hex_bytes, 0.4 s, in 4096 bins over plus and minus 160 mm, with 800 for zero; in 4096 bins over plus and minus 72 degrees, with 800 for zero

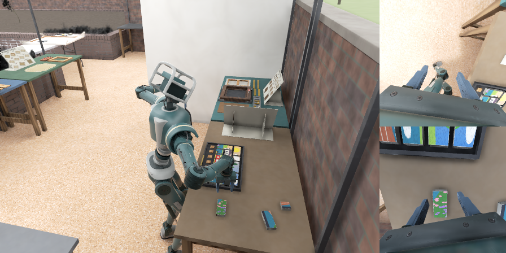R 189 1071 1113, -1 100 1, 100 1 6, 70. L -87 937 1910, 1 100 0, 97 -1 -23, 70. Base. Camera 1983, -1 50 86, 100 1 0

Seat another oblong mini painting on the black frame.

5FB6DD9C27FB7FE94E5D98008008008008008005D8800800800
